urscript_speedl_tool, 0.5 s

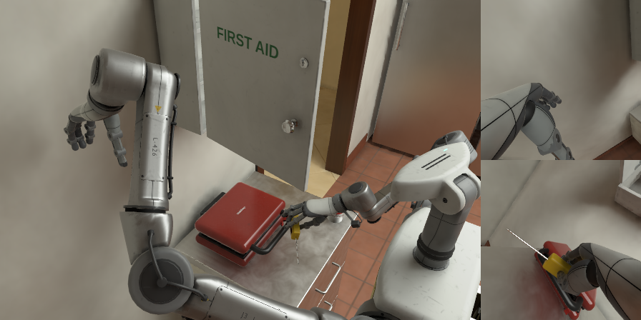R 218 1053 1022, -31 94 13, -95 -32 4, 25, tips 22 66 124, 29 113 135, 6 101 138, -13 126 127. L -286 504 718, 0 100 0, 83 0 -56, 104, tips 9 10 133, 25 -112 135, 6 -113 135, -11 -113 131. Camera 2098, 0 60 80, 100 0 0

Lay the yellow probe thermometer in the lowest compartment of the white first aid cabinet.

speedl(in_tool([-0.157, 0.124, -0.127, -0.04, -0.08, 0.22]), a=5) # right
rq_move(230) # right
set_thumb([0.000, 0.000, 0.000]) # right
set_index([0.000, 0.000, 0.000]) # right
set_middle([0.000, 0.000, 0.000]) # right
set_ring([0.000, 0.000, 0.000]) # right
speedl(in_tool([0.001, 0.000, 0.000, 0.00, 0.00, 0.00]), a=5) # left
rq_move(0) # left
set_thumb([0.000, 0.000, 0.000]) # left
set_index([0.000, 0.000, 0.000]) # left
set_middle([0.000, 0.000, 0.000]) # left
set_ring([0.000, 0.000, 0.000]) # left
